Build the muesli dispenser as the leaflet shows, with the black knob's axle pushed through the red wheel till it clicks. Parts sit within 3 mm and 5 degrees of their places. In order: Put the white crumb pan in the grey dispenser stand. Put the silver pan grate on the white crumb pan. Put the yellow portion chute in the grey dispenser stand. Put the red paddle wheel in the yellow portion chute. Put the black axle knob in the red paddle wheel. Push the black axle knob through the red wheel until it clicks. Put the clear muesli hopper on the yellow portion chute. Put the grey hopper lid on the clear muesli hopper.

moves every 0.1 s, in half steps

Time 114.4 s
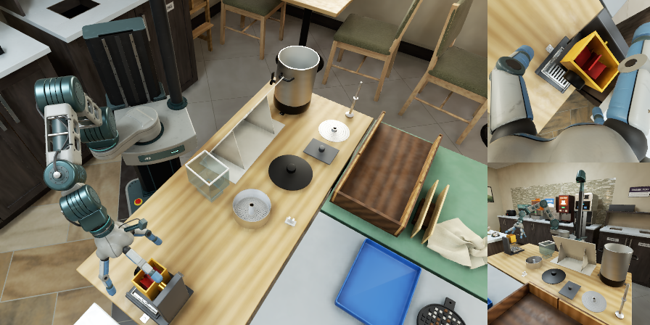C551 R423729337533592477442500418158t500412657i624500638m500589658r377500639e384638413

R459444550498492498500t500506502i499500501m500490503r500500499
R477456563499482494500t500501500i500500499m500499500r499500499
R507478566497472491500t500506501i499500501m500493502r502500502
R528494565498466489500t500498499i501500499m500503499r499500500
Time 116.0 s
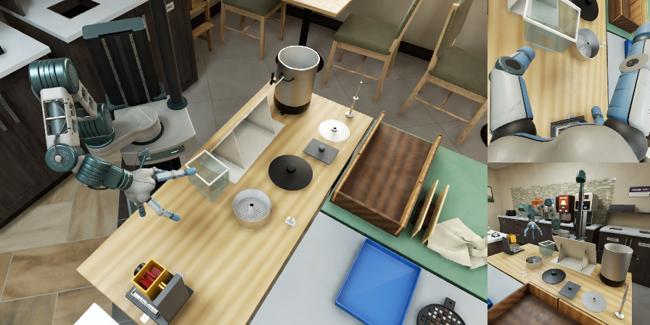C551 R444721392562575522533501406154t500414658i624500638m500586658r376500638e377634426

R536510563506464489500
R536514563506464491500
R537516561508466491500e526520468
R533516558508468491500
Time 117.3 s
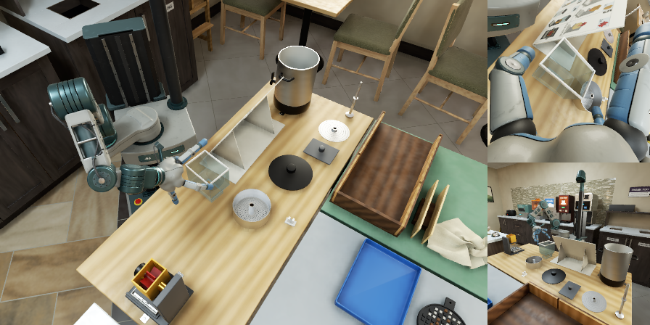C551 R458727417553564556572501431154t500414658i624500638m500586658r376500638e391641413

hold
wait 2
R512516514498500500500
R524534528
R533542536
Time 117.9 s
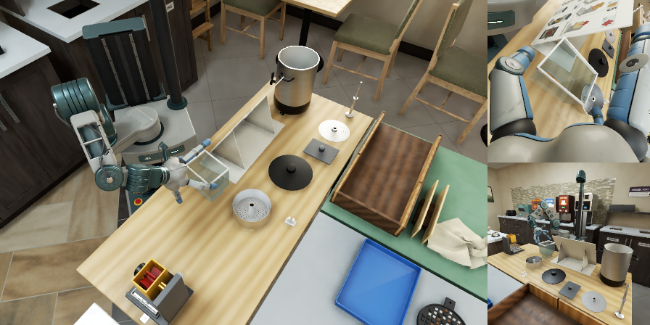C551 R461731420553564556573500431154t500414658i624500638m500586658r376500638e393641413

R533540536
R527536533
R524530528
R519522519
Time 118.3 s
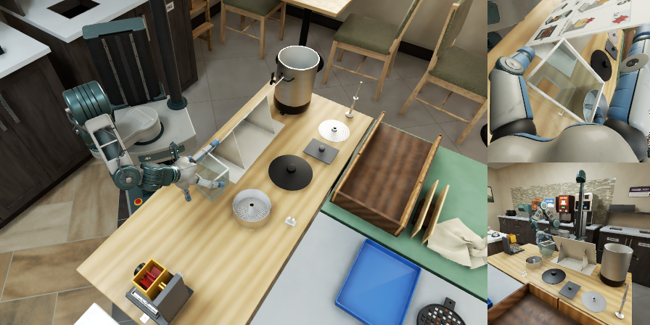C551 R467739428553564556573500431154t500414658i624500638m500586658r376500638e399643412

R510514512
R505506507
hold
hold
hold
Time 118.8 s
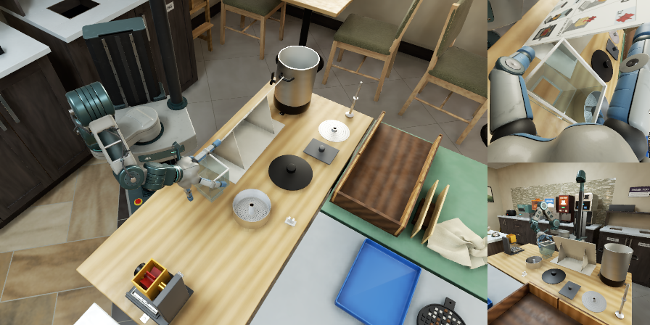C551 R468740429553564555572500431154t500414658i624500638m500586658r376500638e401644411

Rt500512500m500489500
hold
Rt500511500m500489500
Rt500504500m500491500
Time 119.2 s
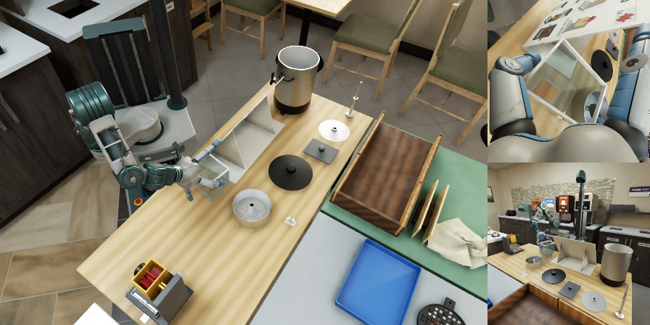C551 R468740429553564555572500431131t500426658i624500638m500576658r376500638e401644411

Rt500504500m500496500
Rt500501500m500499500
Rt500511501i498500502m500485501r502500501
Rt500522500i495500505m500467499r505500504
Rt500529498i493500506m500456495r507500506
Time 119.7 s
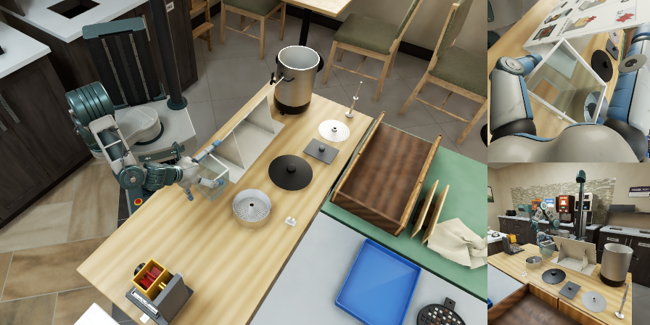C551 R468740429553564555572500431124t500429658i622500640m500572658r378500640e401644411

Ri493500506m500458496r507500505
Rt500526498i493500505m500459495r507500505
Rt500524499i493500505m500463497r507500505
Rt500522500i493500505m500466498r507500505
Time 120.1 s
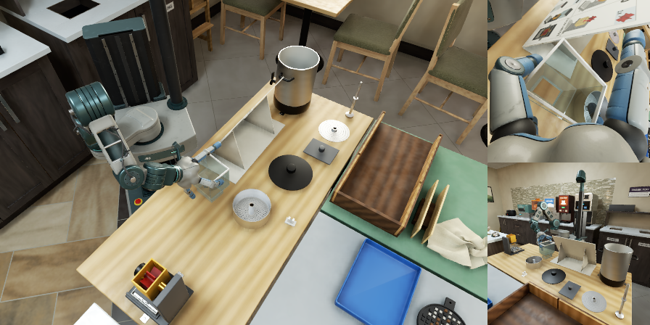C551 R468740429553564555572500431123t500429657i614500647m500572658r387500646e401644411

Rt500520500i493500505m500469499r507500505
Rt500518500i493500505m500471499r507500504
R497488495m500472499r507500504
R492466489t500517500i498500501m500473499r508500504
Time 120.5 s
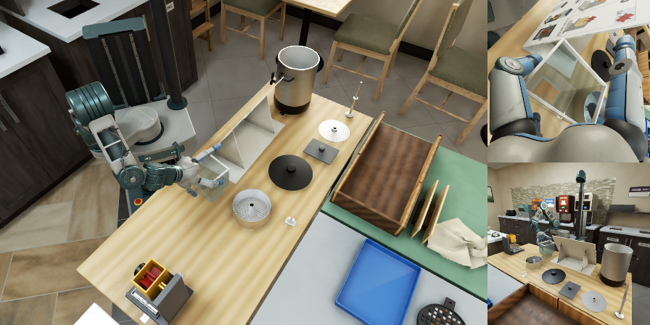C551 R468740428553564555572500431124t500429657i606500652m500572658r395500652e401644412

R484446475500506500500i502500498r507500504
R477440456500514500500i502500498m500474499r505500503
R472442435500524500500t500516500i498500501
R471450420500532500500i494500503
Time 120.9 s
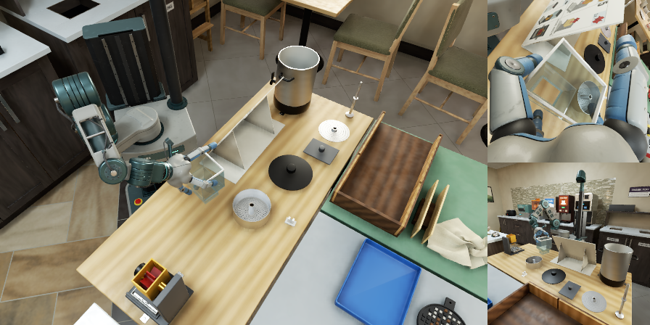C551 R464728419558565549565500424124t500429657i606500651m500572658r402500656e392639416

R471454416500534500500
R473454415500536500500t500515500i495500502m500476500
R473450417500536498500i495500502
R473444417498536498500m500477500
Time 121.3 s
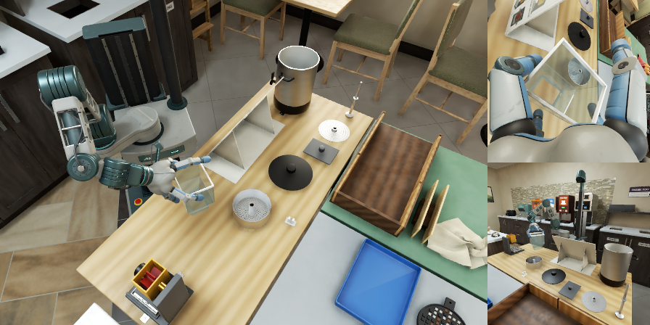C551 R458718400569565533543500409124t500429657i599500655m500572658r402500656e383636420

R474436421498534500500
R477428427500532500500
R479426430500530500500
R479424432500528498500t500514500m500478500
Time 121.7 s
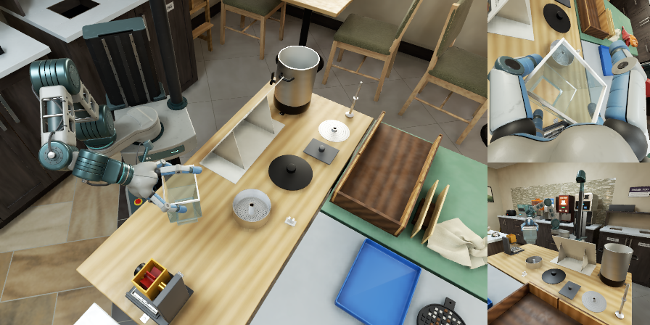C551 R453703384575565515519500402124t500429657i598500655m500572658r402500656e378633425

R479424430498530498500e484498512
R479424432498530500500t500514501
R477424431498530500500m500479501
R478428425498532498500
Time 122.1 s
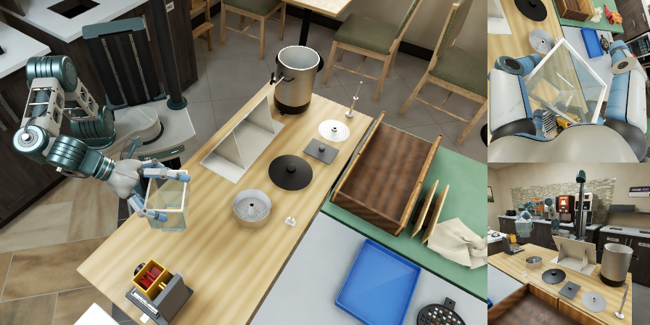C551 R448686368576565498497500400124t500429657i598500655m500572658r402500656e376633427

R476444421500534498500
R475464417500534500500t500516500m500475500
R475486415498536500500t500517500m500472499
R475508415498536500500
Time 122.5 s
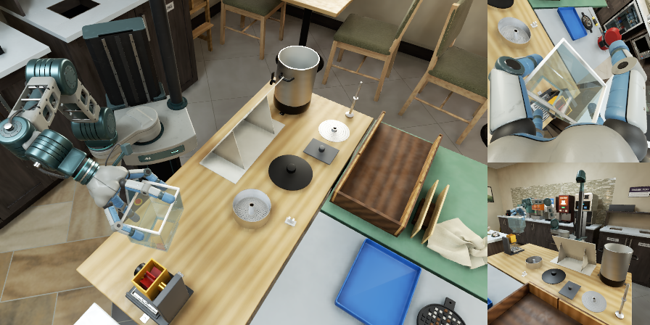C551 R443678350573565479472500404124t500429657i598500655m500573658r402500656e376633425

R474518421498536500500m500473499
R477522427498532500500t500516500m500474500
R481520440498526500500m500475500
R483516453498522500500t500515500
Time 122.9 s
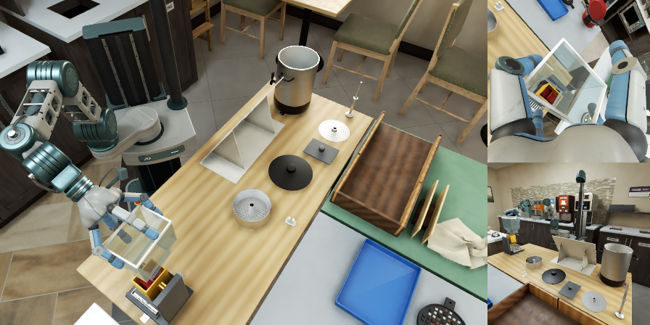C551 R438682334567565462451500413124t500429657i598500655m500572658r402500656e378633423

R489512466498516500500m500476500
R493508479498510500500
R496506489500506502500
hold
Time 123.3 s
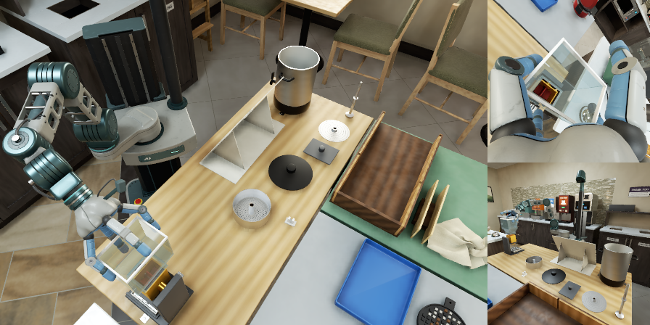C551 R436685328563564457443500418124t500429657i598500655m500572658r402500656e379634422

R500498500
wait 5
Rt500514500m500477500
hold
hold
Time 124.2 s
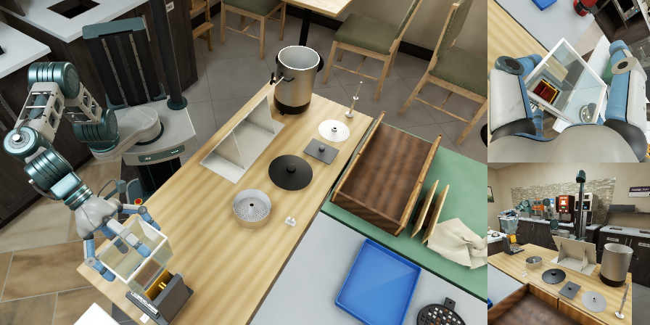C551 R436685328563565456443499418124t500429657i598500655m500572658r402500656e379634422

R500510500500502498500
R500520500
R500520502t500514501m500478500
R498516502m500479500
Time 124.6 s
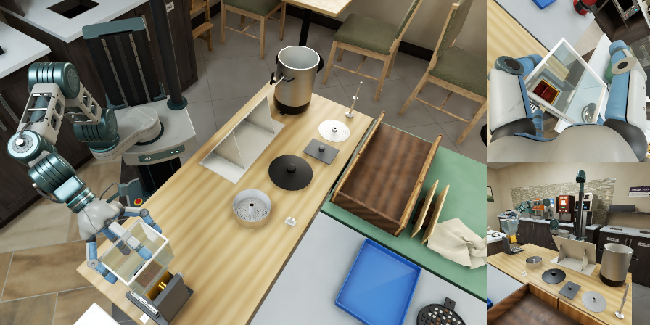C551 R436688328563564456443500418124t500429657i598500655m500572658r402500656e379634422

R500516500
R500518500m500477500
R500516500
R500510502t500516500m500475500
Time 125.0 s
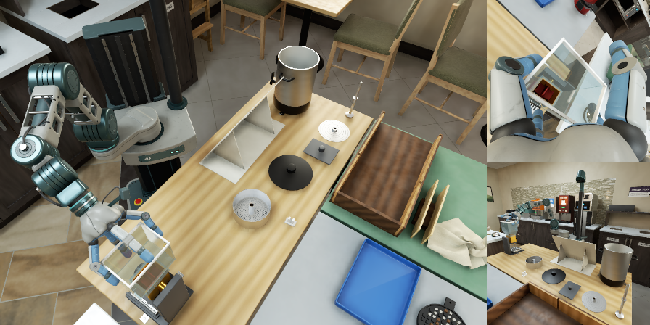C551 R436692328563564456443500418124t500429657i598500655m500572658r402500656e379634421

R500506502
hold
hold
R500500500
Rt500515501m500477500
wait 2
Rt500507501m500488501
Rt500500499m500501500
Rt500498500m500502500
Rt500496500m500504500
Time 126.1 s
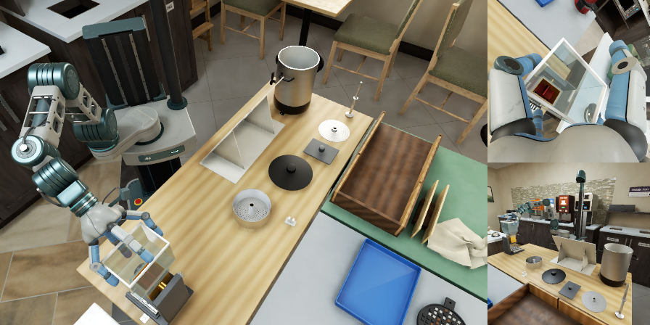C551 R436692328563564456443500418128t500427657i598500655m500574657r402500656e379634421

Rt500489500i508500496m500510500r492500496
Ri514500492r485500491
Rt500495500i515500491m500505500r482500488
Ri514500491r483500488
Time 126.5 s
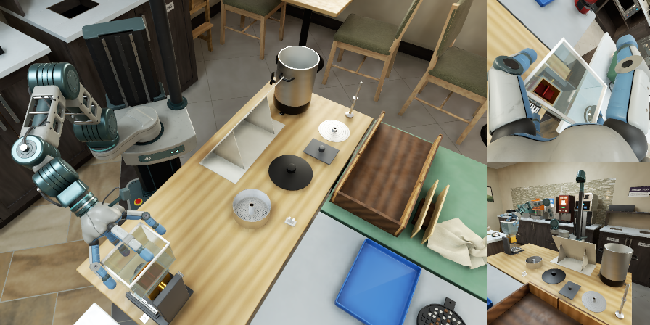C551 R436692328563564456443500418146t500417657i607500651m500583658r392500651e379634421

Ri510500493r488500491
Ri509500493r492500494
Ri507500494
Rr498500498
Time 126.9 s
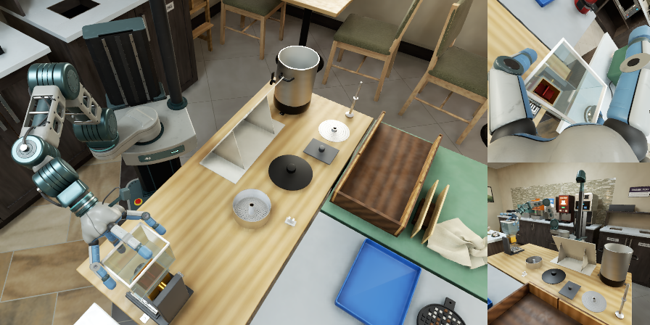C551 R436692328563564456443500418147t500417657i621500641m500583658r377500639e379634421

Ri503500497
R491492505
R475476516
R459458528
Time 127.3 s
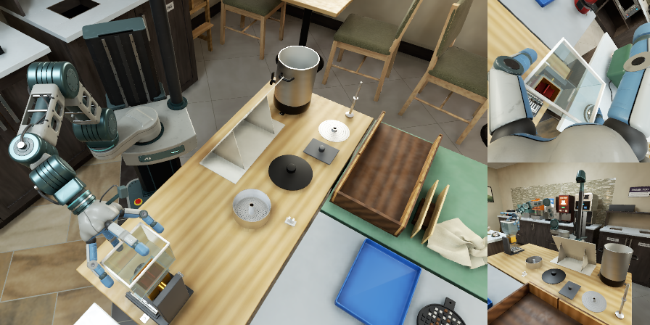C551 R434690329563564456442500418146t500418657i623500638m500583658r376500639e378633423

R451450537
R452452535i500500501
R459458528
R470468519
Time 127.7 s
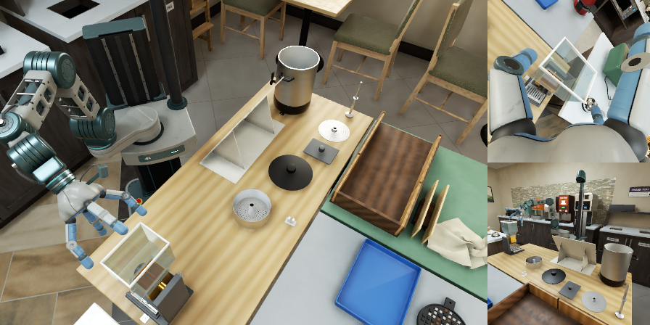C551 R424680336563564455442500418146t500418657i624500638m500583658r376500639e373632431

R482480513i500500499
R490490509
hold
hold
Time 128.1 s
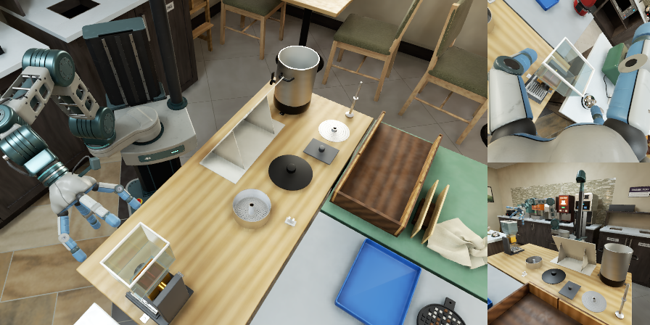C551 R421677338563564456442500418146t500418657i624500638m500583658r376500639e372631433

hold
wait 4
Rt500521502i495500504m500488502r504500504
Rt500527503i487500510m500485503r513500510
Rt500527501i487500510m500485502r510500509
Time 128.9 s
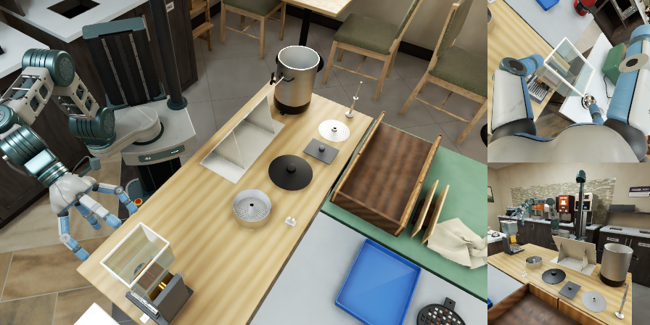C551 R421677338563564456443500418120t500435660i619500642m500575659r381500642e372631433

Rt500523499i487500509m500485501r513500510
Rt500521499i488500508m500485501r514500509
Rt500518499i490500506m500485500r514500508
Rt500514498m500485499r514500508
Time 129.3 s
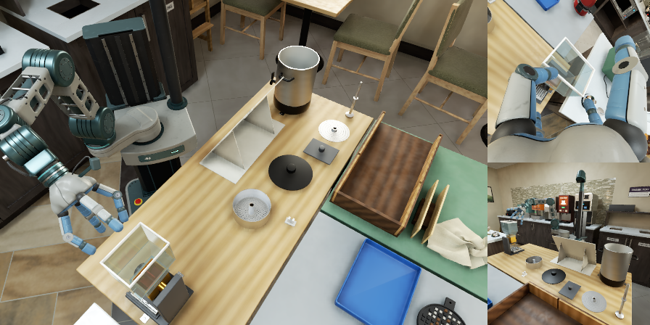C551 R421677338563564456443500418075t500463659i604500653m500557661r397500654e372631433

Rm500485499r515500507
Rt500504499i498500501m500486498r515500506
Rm500488498r515500506
Ri499500500m500488498r516500505
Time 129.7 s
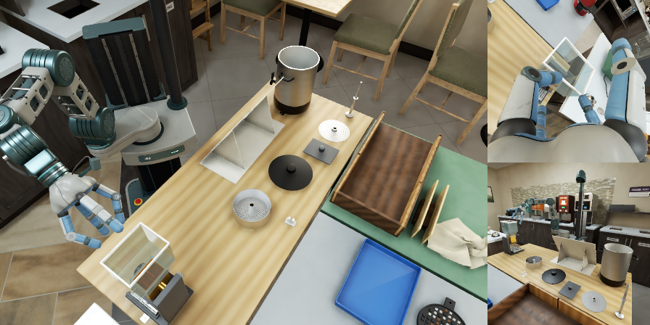C551 R421677338563564456443500418050t500471657i601500654m500540659r415500662e372631433

Rm500490499r516500504
Rm500492499r516500504
Rr516500503
Rr516500502
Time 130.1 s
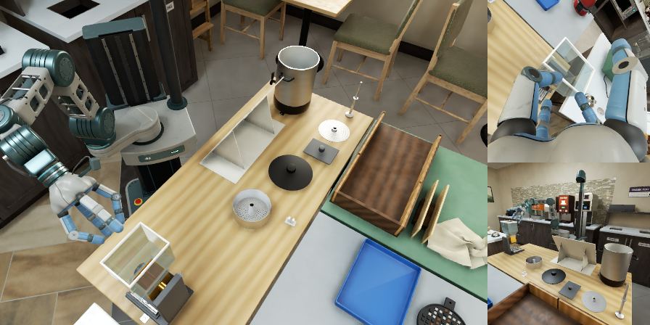C551 R421677338563564456443500418039t500471657i600500654m500530657r434500667e372631433

Rr516500501
Rm500499500r516500500
R502498502r516500500
R518498515500498500500r516500499e496500512
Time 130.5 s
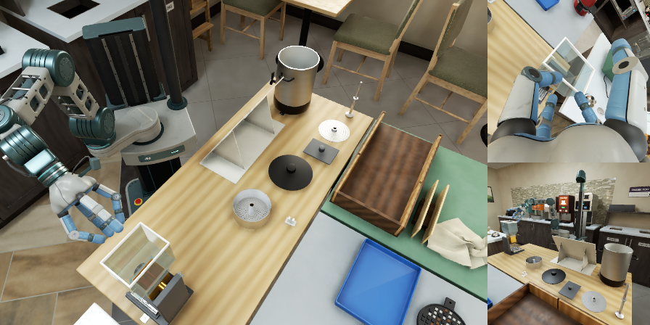C551 R421677339563564456442500418038t500471657i600500654m500529657r453500668e372631433

R537498532500494500500r516500498
R558494552500490500500r516500497
R574494565502488502500r516500497
R582496570502488502500r515500496
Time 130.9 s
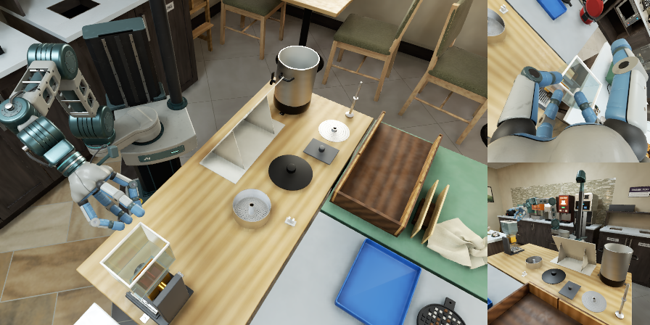C551 R433676349565565460448500415038t500471657i600500654m500528657r472500666e374630440

R579494572502488502500r515500495
R579494572502486502500r515500495
R581494572502486502500r515500494
R583494572502486502500r514500493
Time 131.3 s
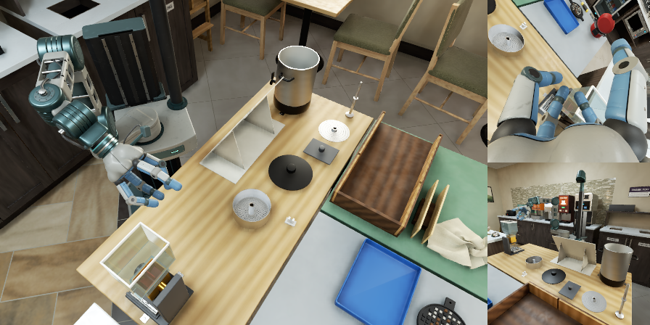C551 R450675364567566467456500410038t500471657i600500654m500528657r490500660e376630447

R581494572502486502500r514500493
R581496572502488502500r511500493
R581498572501488504500r508500494
R581498572501486504500r505500496
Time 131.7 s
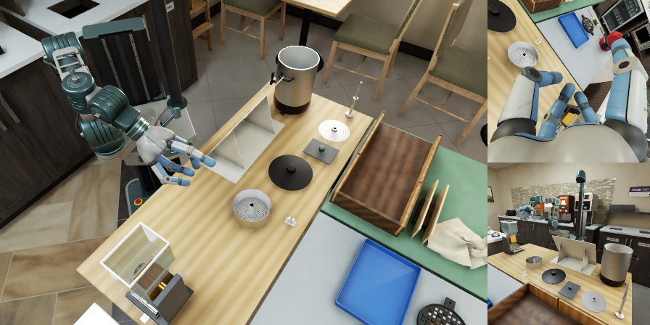C551 R466675378569567473464500407038t500471657i600500654m500528657r504500652e377631450

R581496572500486502500r504500496
R581498572500486502500r504500496
R581498572502486502500r503500496e515500472
R582500570502488502500r503500496e522498467
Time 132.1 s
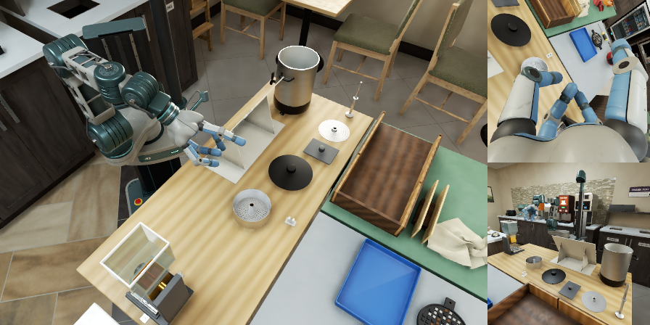C551 R486674396570569482475500403038t500471657i600500654m500528657r509500647e380631446

R579500572500488502500r503500496
R583498572500486502500r503500496
R583498572500486502500r503500496
R581500572500488502500r503500496
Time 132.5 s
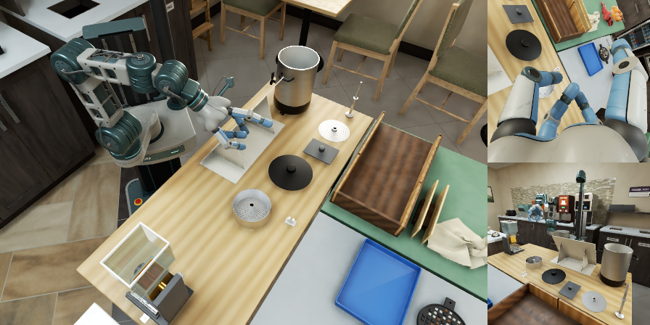C551 R502674410569571488483500401038t500471657i600500654m500528657r512500643e389631439

R581500572500488500500r503500496
R581504572500486500500r502500496
R581508572500486502500r502500496
R580518570500488502500r502500496
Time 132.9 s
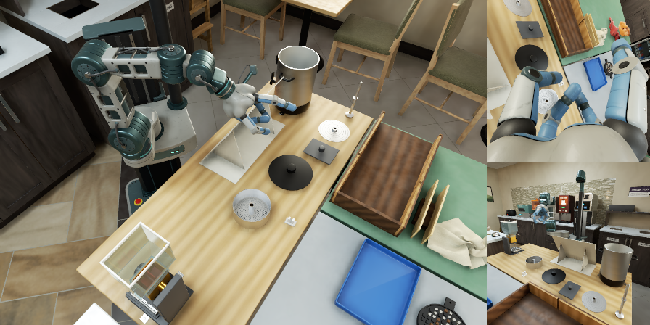C551 R521675427569572495494500400038t500471657i600500654m500528657r516500637e405630437

R576532567500488502500r502500496
R571548562500488500500r502500496
R565560559500490500500r502500496
R560572552500490500500r502500495
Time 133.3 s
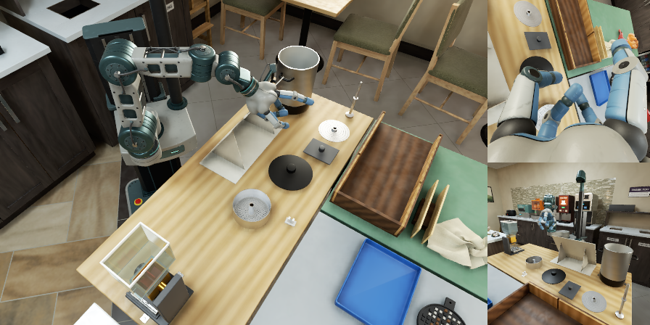C551 R537685441568573501502500400038t500471657i600500654m500528657r518500633e421630438

R555580548500490500500
R550584543500492500500r501500496
R548586542500492500500r501500495
R548588542500492500500r501500495
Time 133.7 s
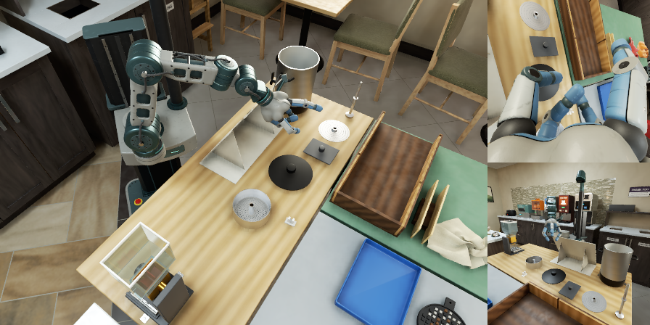C551 R549702452567574505509499400038t500471657i600500654m500528657r520500627e437633441

R550588543500492500500r501500495
R550586543500492502500r501500495
R550586543500492500500r501500495
R548586542500492500500r501500495
